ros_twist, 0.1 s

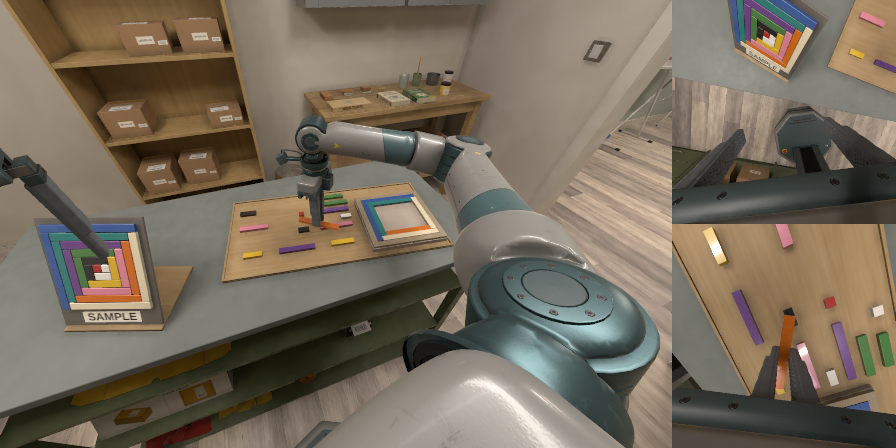R 570 -359 934, -3 2 -100, 53 -85 -3, 16. L 494 123 1183, 0 0 -100, 0 -100 0, 128. Base. Head -40 44. Camera 119 -54 1440, 55 -46 -70, -64 -77 0

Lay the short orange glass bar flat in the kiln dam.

right_twist: {linear: {x: -0.097, y: -0.220, z: -0.001}, angular: {x: 0.00, y: 0.08, z: -0.67}}
right_gripper: {position: 0.000}
left_twist: {linear: {x: 0.000, y: -0.004, z: 0.000}, angular: {x: 0.00, y: 0.00, z: 0.00}}
left_gripper: {position: 0.128}
cmd_vel: {linear: {x: 0.000, y: 0.000}, angular: {z: 0.00}}
head: {pan: 0.00, tilt: 0.00}
